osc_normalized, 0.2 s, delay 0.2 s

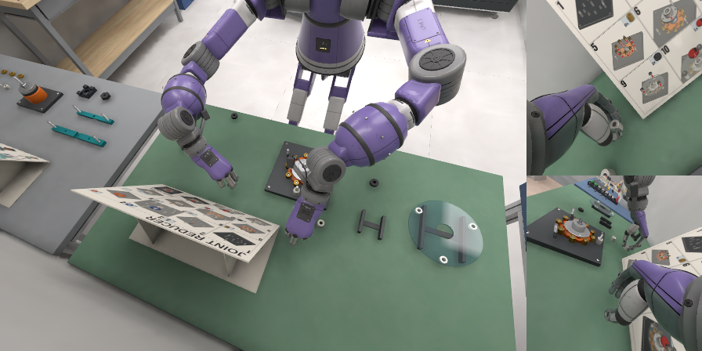R 613 -145 53, 0 0 -100, 34 94 0, 28, tips 15 25 124, 24 69 125, 6 69 125, -10 40 66. L 690 107 43, 0 0 -100, -99 11 0, 11, tips 15 -34 123, 24 -59 126, 7 -61 125, -10 -40 59. Base. Camera 876 135 696, -42 -24 -88, -36 93 -8

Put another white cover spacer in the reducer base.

[0.000, 0.000, 0.000, 0.000, 0.000, 0.000, 0.41, 0.000, 0.000, 0.000, 0.000, 0.000, 0.000, 0.000, 0.000, 0.000, 0.000, 0.000, 0.000, -0.262, -0.053, 0.088, 0.001, 0.005, -0.103, 1.00, 0.000, 0.000, 0.000, 0.000, 0.000, 0.000, 0.000, 0.000, 0.000, 0.000, -0.005, -0.010, 0.000, 0.000, 0.000]
